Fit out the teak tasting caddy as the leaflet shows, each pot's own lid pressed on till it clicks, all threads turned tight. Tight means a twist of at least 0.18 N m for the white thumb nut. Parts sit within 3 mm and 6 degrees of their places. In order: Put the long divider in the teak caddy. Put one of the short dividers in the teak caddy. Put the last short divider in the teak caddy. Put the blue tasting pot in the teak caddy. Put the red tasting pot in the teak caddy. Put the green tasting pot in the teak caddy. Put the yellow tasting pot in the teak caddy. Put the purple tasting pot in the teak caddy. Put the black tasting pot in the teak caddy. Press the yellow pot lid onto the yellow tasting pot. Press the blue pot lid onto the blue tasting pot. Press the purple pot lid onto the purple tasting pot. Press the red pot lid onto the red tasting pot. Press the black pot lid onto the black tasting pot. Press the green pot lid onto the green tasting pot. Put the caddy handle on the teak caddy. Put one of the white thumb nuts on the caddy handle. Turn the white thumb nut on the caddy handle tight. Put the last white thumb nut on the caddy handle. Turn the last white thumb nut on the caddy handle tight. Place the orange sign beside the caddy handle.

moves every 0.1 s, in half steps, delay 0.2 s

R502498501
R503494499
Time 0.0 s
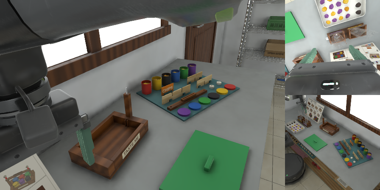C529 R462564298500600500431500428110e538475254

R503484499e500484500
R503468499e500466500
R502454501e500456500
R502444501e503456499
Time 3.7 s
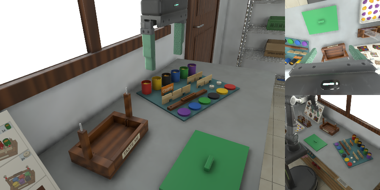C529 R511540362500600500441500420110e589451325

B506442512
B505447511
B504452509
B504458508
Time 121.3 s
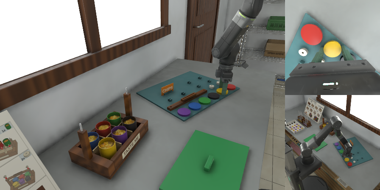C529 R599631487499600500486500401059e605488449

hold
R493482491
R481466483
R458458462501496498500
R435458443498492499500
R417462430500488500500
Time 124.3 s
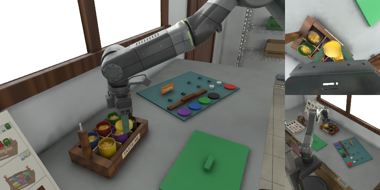C529 R474605383500600500533500405059e556504373

R475524481
R491516495
hold
hold
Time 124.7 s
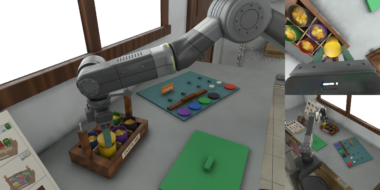C529 R462609374500600500537500407059e550519368

hold
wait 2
R504496501
R506496502
hold
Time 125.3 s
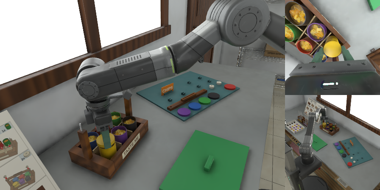C529 R462610374500600500537500407059e549520367

hold
hold
R504504501496500511500
R505510504493500521500
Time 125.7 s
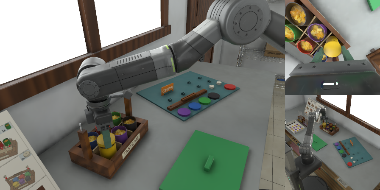C529 R462610374500600500537500407059e550519368

R507508505495500515500
R504506501
R499502497
R496500499
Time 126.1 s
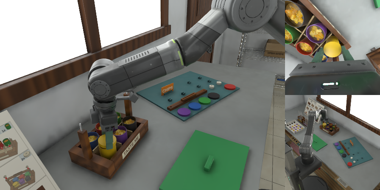C529 R463612374490599496537500407059e552513369

R498500499503500491500
R500504500507500481500
R502506501505500485500
R504506501
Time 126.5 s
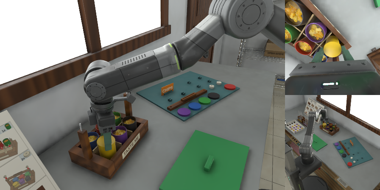C529 R462613374498600499537500407059e549520368

R506508502
R506514502
R504518501
R504524501
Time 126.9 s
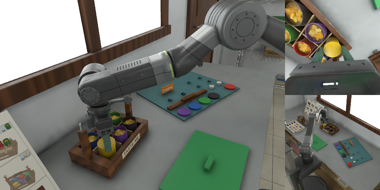C529 R462614374500600500537500407059e549522368

hold
hold
R504512501
R504502501
R504500501
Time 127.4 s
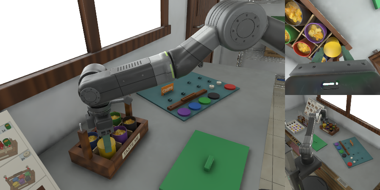C529 R462614374499600499537500407059e548523368

R504498501500500500510
hold
hold
hold
